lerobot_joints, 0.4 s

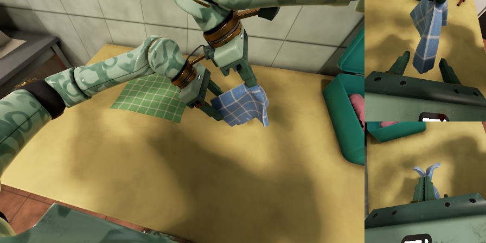R joints 128 -7 -115 73 -128 143 101, 515 -59 991, 2 -64 -77, -100 -3 0, 2. L joints 73 33 -64 104 -106 68 129, 505 -7 895, 0 -78 -63, -100 -1 0, 70. Torso joints 223. Base. Head 15 55. Camera 188 19 1245, 55 15 -82, 26 -97 0
{"right_j1.pos": 128.1, "right_j2.pos": -6.6, "right_j3.pos": -114.9, "right_j4.pos": 72.6, "right_j5.pos": -128.2, "right_j6.pos": 142.5, "right_j7.pos": 100.8, "right_grip.pos": 2, "left_j1.pos": 72.9, "left_j2.pos": 33.5, "left_j3.pos": -64.0, "left_j4.pos": 103.7, "left_j5.pos": -106.1, "left_j6.pos": 68.0, "left_j7.pos": 129.1, "left_grip.pos": 64, "t1.pos": 223.0, "forward.pos": 0.0, "left.pos": 0.0, "turn_left.pos": 0.0, "pan.pos": 15.0, "tilt.pos": 55.0}

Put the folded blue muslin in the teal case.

{"right_j1.pos": 128.1, "right_j2.pos": -6.6, "right_j3.pos": -114.9, "right_j4.pos": 72.6, "right_j5.pos": -128.2, "right_j6.pos": 142.6, "right_j7.pos": 100.8, "right_grip.pos": 2, "left_j1.pos": 72.9, "left_j2.pos": 33.4, "left_j3.pos": -64.0, "left_j4.pos": 103.4, "left_j5.pos": -106.0, "left_j6.pos": 68.0, "left_j7.pos": 128.8, "left_grip.pos": 43, "t1.pos": 223.0, "forward.pos": 0.0, "left.pos": 0.1, "turn_left.pos": 0.0, "pan.pos": 14.9, "tilt.pos": 54.9}
